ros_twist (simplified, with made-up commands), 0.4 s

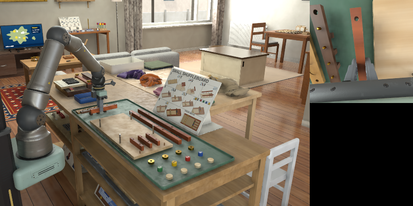R 527 122 66, 0 0 -100, -29 -96 0, 17. Base. Camera -559 -1156 693, 73 59 -34, 63 -78 0

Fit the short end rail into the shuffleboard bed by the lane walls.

twist: {linear: {x: -0.065, y: -0.208, z: 0.066}, angular: {x: 0.00, y: 0.00, z: 0.00}}
gripper: {position: 0.000}
cmd_vel: {linear: {x: 0.000, y: 0.000}, angular: {z: 0.000}}
